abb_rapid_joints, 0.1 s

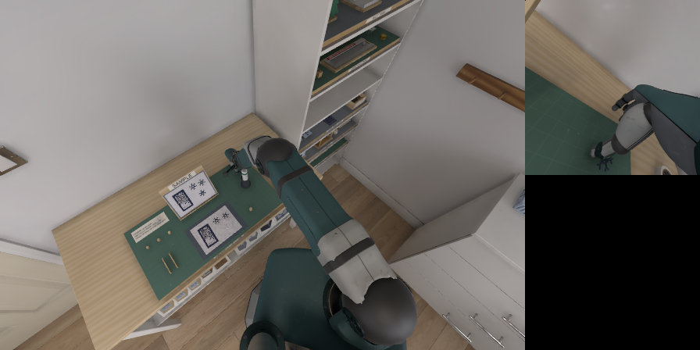R joints -43 83 66 -10 0, 547 481 40, 5 5 -100, 72 69 7, 53, tips 15 0 124, 15 92 126, 6 44 74. Torso joints 836. Base. Camera 4 190 971, 49 13 -86, 25 -97 0
MoveAbsJ [-43.3,83.0,65.7,-9.7,-0.1], vmax, fine, tool0;
g_MoveTo 52.7;
Set_thumb [15.5,0.2,124.5];
Set_index [15.3,92.1,125.6];
Set_middle [6.2,43.7,73.9];
Set_torso [836.3];
Set_base [0.0,0.0,0.0];

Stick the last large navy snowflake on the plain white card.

MoveAbsJ [-42.4,84.2,63.6,-8.7,0.0], vmax, fine, tool0;
g_MoveTo 52.2;
Set_thumb [15.6,1.0,124.2];
Set_index [15.1,92.1,125.5];
Set_middle [6.3,43.7,74.0];
